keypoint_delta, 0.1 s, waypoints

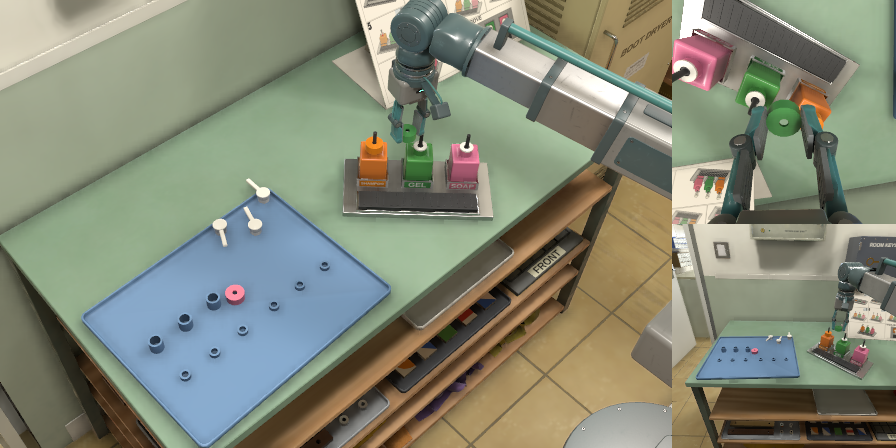R 137 1021 1054, 0 100 -1, -89 0 -45, 31. Base. Camera 1184, 1 77 63, 100 -1 0

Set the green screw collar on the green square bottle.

R528499521489500503512500502 B500500500
